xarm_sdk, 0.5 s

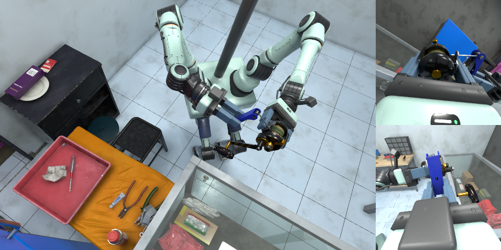R 320 -154 524, 73 66 -18, 69 -71 14, 26. L 389 -67 510, 69 -71 17, -69 -57 44, 76. Camera 632 -415 1158, -45 15 -88, 24 97 4
right.set_servo_cartesian([320.0, -153.6, 523.9, 140.9, -76.9, 82.3])
right.set_gripper_position(238)
left.set_servo_cartesian([389.0, -66.6, 510.3, 69.3, -61.7, 62.4])
left.set_gripper_position(690)

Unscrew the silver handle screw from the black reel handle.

right.set_servo_cartesian([302.4, -169.1, 502.4, 141.4, -76.3, 83.4])
right.set_gripper_position(0)
left.set_servo_cartesian([393.3, -65.0, 510.6, 69.9, -61.2, 62.6])
left.set_gripper_position(334)
